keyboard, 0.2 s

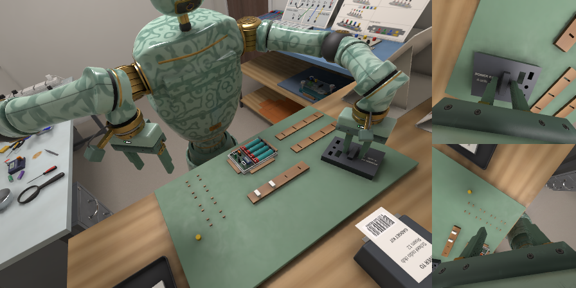R -226 352 326, -1 100 0, -96 -1 28, 78. L 297 485 402, -1 100 -1, -73 0 68, 29. Base. Camera 533, -14 68 72, 98 20 0

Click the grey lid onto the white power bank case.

L> x29
